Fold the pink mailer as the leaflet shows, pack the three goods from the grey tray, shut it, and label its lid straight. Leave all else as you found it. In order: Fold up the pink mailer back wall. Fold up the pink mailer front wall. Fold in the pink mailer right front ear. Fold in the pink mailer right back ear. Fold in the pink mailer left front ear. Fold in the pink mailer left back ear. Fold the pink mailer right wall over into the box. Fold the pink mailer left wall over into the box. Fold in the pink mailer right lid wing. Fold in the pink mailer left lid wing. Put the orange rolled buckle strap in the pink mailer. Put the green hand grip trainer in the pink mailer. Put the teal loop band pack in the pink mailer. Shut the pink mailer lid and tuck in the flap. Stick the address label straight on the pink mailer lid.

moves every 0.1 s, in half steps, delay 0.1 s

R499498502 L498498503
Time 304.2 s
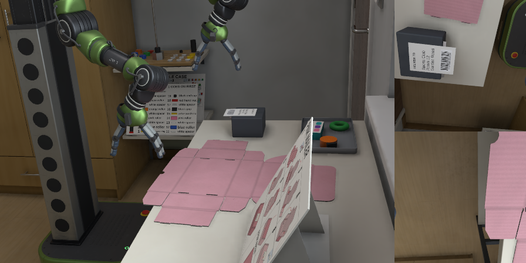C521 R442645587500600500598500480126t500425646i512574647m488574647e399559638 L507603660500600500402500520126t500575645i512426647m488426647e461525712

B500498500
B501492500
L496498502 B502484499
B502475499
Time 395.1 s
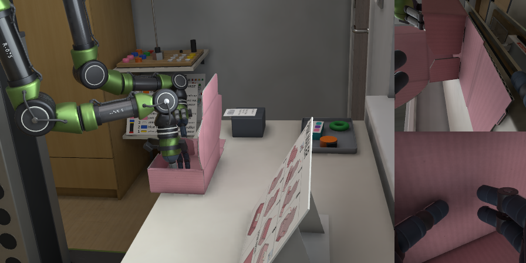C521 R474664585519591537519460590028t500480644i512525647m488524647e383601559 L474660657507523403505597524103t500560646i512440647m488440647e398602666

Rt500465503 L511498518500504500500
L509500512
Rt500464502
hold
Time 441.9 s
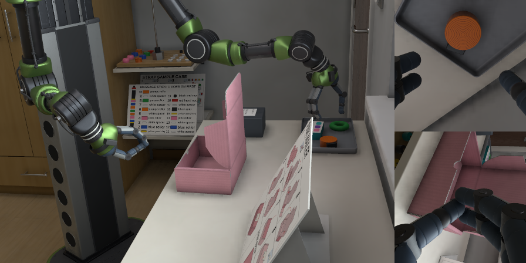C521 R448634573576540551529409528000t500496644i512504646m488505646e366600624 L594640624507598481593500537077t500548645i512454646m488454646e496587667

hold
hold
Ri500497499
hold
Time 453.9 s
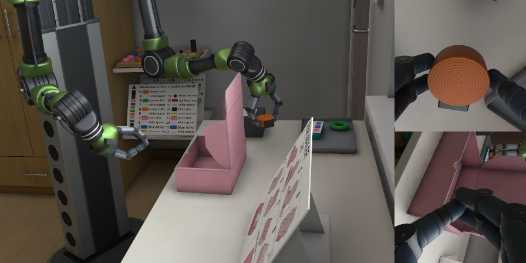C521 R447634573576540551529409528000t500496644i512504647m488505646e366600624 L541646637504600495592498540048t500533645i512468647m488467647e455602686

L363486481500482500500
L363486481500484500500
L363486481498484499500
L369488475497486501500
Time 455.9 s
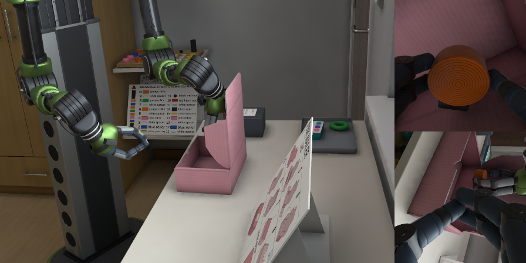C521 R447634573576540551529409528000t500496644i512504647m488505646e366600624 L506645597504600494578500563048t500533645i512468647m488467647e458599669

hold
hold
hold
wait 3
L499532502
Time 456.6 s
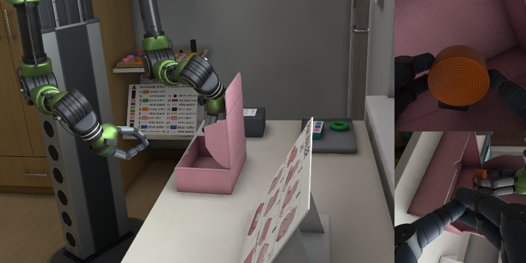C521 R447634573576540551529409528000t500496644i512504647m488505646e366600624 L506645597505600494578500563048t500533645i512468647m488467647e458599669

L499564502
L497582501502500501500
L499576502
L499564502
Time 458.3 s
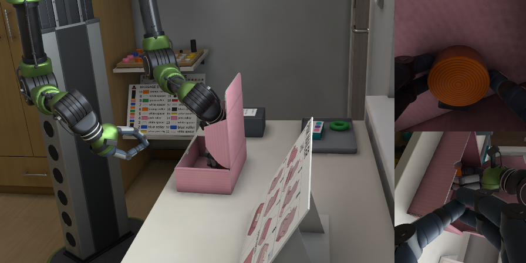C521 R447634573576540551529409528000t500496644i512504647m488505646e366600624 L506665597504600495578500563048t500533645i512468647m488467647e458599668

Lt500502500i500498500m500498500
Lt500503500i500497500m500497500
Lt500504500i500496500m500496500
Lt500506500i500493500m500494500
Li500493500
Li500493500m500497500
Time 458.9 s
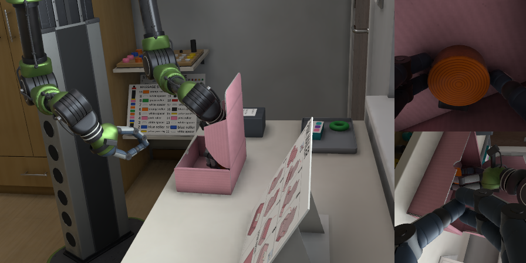C521 R447634573576540551529409528000t500496644i512504647m488505646e366600624 L506665597504600495578500563060t500539645i512462647m488462647e458599668

hold
hold
Li500501500
L499496502i500502500
L499482502
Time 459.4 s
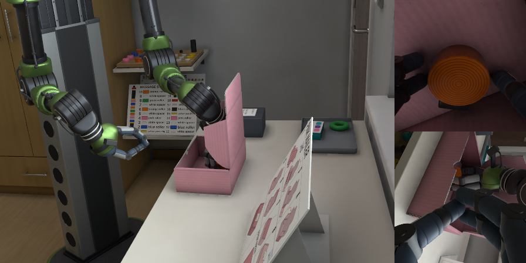C521 R447634573576540551529409528000t500496644i512504647m488505646e366600624 L506665597504600495578500563065t500541645i512457647m488460647e458599668

L499462502i500502500
L499432502
L499414502
L499430502
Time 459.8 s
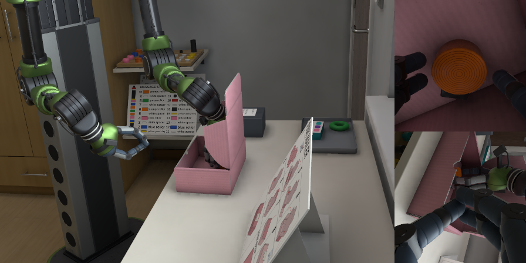C521 R447634573576540551529409528000t500496644i512504647m488505646e366600624 L506659597504600495578500563064t500541645i512459647m488460647e458599669

hold
hold
hold
hold
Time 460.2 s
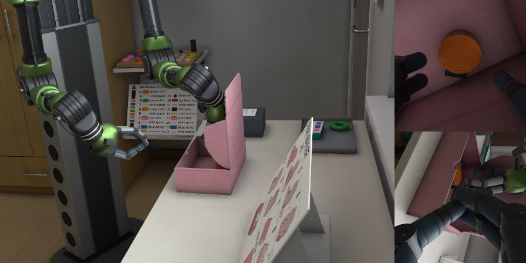C521 R447634573576540551529409528000t500496644i512504647m488505646e366600624 L506651597504600495578500563064t500541645i512460647m488460647e458599669

hold
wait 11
L457478510494504494500t500497500i500503500m500503500
L418460522490508490500t500489500i500512500m500511500
L407460553487508486500t500497500i500502500m500503500
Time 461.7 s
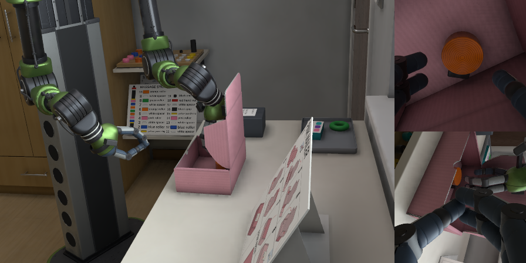C521 R448634573576540551529409528000t500496644i512504647m488505646e366600624 L503649598506600493578500562062t500540645i512461647m488461647e457600670

L428474581489504487500t500498500i500502500m500502500
L454488607492500491500t500498500i500501500m500501500
L478492619496496495500t500494499i500505499m500505499
L513490614497492498500t500497500i500503500m500503500
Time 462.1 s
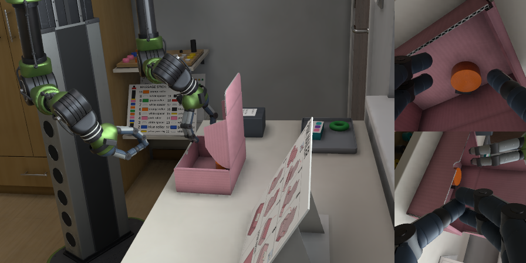C521 R447634573576540551529408528000t500496644i512504647m488505646e366600624 L491644612513598486580498560052t500535645i512465647m488466647e450602689

L542488598498490499500t500496500i500505500m500505500
L559490573498490499500t500497500i500503500m500503500
L563492550498490499500t500498500
L563494534499492497500t500497500i500503500m500503500
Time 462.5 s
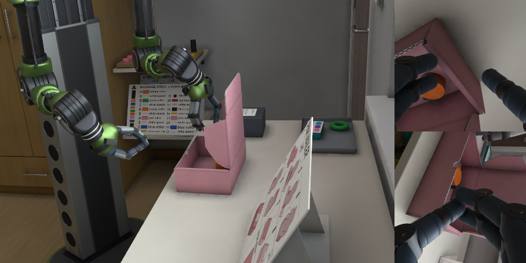C521 R447634573576540551529409528000t500496644i512504647m488505646e366600624 L498643628514598485576499565042t500530645i512470646m488470647e444601704

L564494530499492497500t500500501i500501500m500501500
L564492530499492497500
L565492531498492496500t500501500m500499500
L564492530498492496500
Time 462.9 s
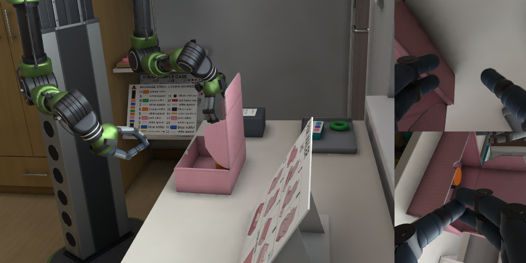C521 R447634573576540551529409528000t500496644i512504647m488505646e366600624 L510641634516598485573499568040t500529646i512472646m488472646e442601702

L564494530
L564492530498494499500
L565492531498492499500
L565492531499492497500
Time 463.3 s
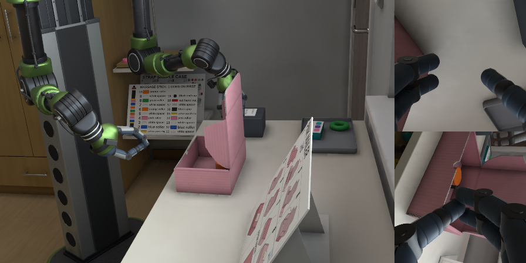C521 R447634573576540551529409528000t500496644i512504647m488505646e366600624 L521640639517597484570499571041t500530645i512472646m488471646e442601698

L565492531499492497500
L564492530499492497500
L564492530499492497500
L564492530499492497500
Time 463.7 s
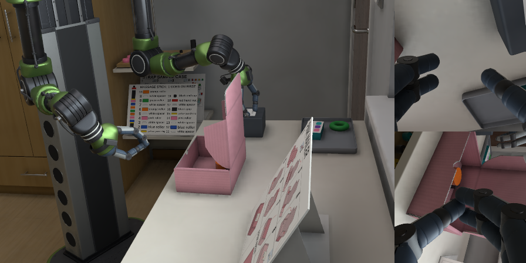C521 R447634573576540551529409528000t500496644i512504647m488505646e366600624 L533639644519597484566499575041t500530645i512472646m488471646e445602694

L568494530499492497500
L589500530498490496500
L608506530498490496500
L603510525498490496500
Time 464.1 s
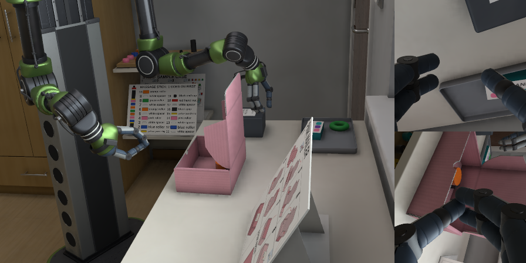C521 R447634573576540551529409528000t500496644i512504647m488505646e366600624 L547639649521597484562499578041t500530645i512472646m488471646e451602689

L588512516499490497500
L571514509499492497500
L566514506499494497500
L565514507498494496500
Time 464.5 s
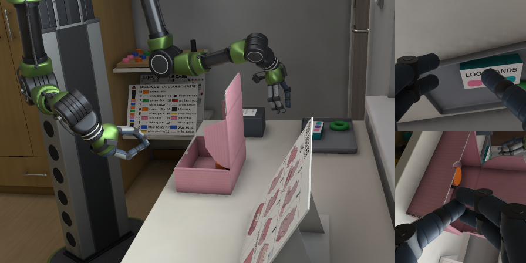C521 R448634573576540551529409528000t500496644i512504647m488505646e366600624 L564641652523596485558499581041t500530645i512472646m488471646e463601683

L565514507498494496500
L565514507498492496500
L569514508499492497500
L587518509498490496500
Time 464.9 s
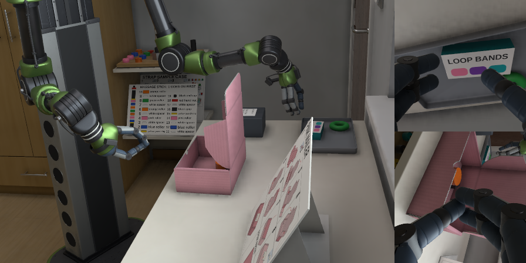C521 R448634573576540551529409528000t500496644i512504647m488505646e366600624 L576644653525596484555500584041t500530645i512472646m488471646e472599681

L610524510498490496500
L626528510496488495500
L627528511497488494500
L608524509497490494500
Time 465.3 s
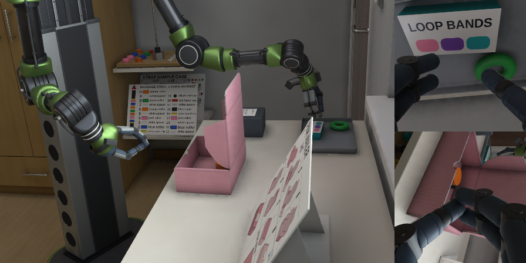C521 R448634573576540551529409528000t500496644i512504647m488505646e366600624 L596649654527595484549500587041t500530645i512472646m488471646e488593676

L580518509499492495500
L545508505
hold
hold
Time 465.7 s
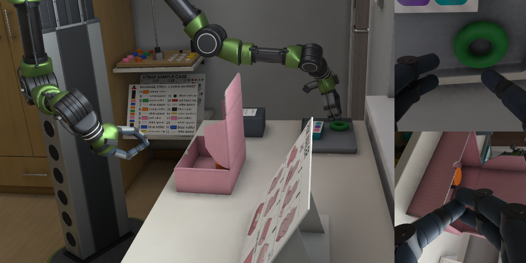C521 R448634573576540551529409528000t500496644i512504647m488505646e366600624 L610653655530594485545500589041t500530645i512472646m488471646e503584673

hold
hold
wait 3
L497496498
hold
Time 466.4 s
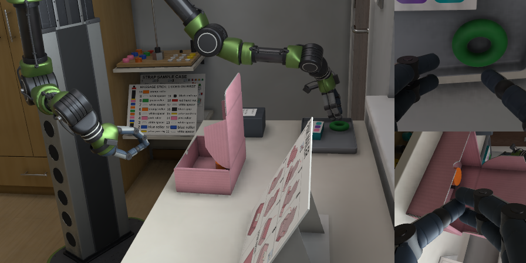C521 R448634573576540551529409528000t500496644i512504647m488505646e366600624 L610652655531594485545500589041t500530645i512472646m488471646e503583673

hold
hold
hold
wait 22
L500524500t500496500i500504500m500505500
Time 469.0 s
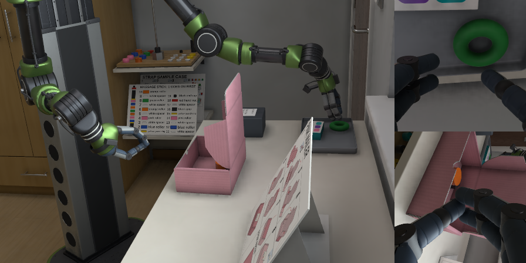C521 R448634573576540551529409528000t500496644i512504647m488505646e366600624 L610652655531594485545500589041t500530645i512472646m488471646e503583673

L500550500
L500564500t500496500i500504500
L500558500t500496500i500504500m500505500
L497538501t500496500i500504500m500505500
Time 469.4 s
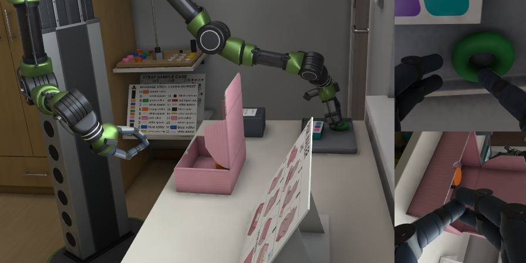C521 R448634573576540551529409528000t500496644i512504647m488505646e366600624 L610662655530594485545500589032t500525645i512476646m488476646e507580672

L497518501t500496500i500504500
L497504501t500496500i500504500m500505500
Lt500496500m500505500
Lt500496500i500504500
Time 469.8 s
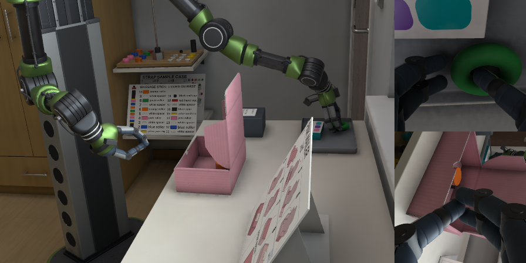C521 R447634573576540551529409528000t500496644i512504647m488505646e366600624 L610664655531594484545500589024t500521645i512479646m488481646e509579672

Lt500496500m500505500
Lt500496500m500505500
Lt500496500i500504500m500505500
Lt500496500i500499501m500505500
